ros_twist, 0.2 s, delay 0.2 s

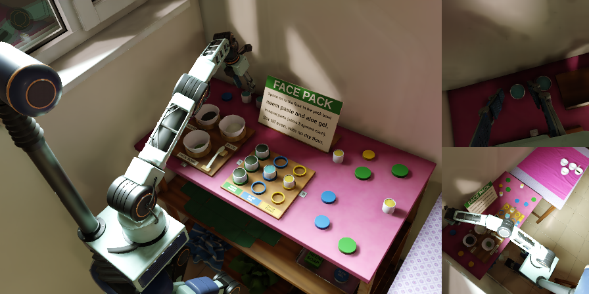R 774 169 65, 31 -1 -95, -1 -100 1, 61. Base. Camera -272 -727 1146, 47 51 -72, 62 -77 -13

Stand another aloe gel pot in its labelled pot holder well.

twist: {linear: {x: -0.007, y: 0.000, z: -0.008}, angular: {x: 0.00, y: 0.00, z: 0.00}}
gripper: {position: 0.061}
cmd_vel: {linear: {x: 0.000, y: 0.000}, angular: {z: 0.00}}
